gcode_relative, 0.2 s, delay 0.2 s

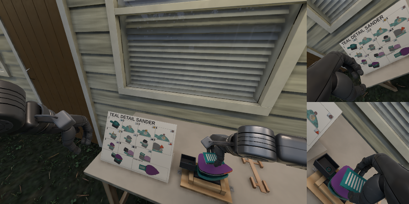R 417 -241 204, 3 -1 -100, 100 -9 3, 42, tips 15 18 124, 23 74 125, 6 74 125, -10 43 56, -22 42 51. L 371 221 323, 0 0 -100, -98 18 0, 19, tips 15 -30 124, 24 -63 125, 7 -64 125, -10 -41 66, -21 -39 60. Base. Camera 103 -1 614, 89 -1 -46, -1 -100 0

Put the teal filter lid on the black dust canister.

T1 G91 G1 X19.1 Y24.8 Z-25.3 A0.0 B-0.2 C-5.2 S26.8
T2 G91 G1 X0.6 Y0.8 Z-0.3 A0.0 B0.0 C0.0 S19.3
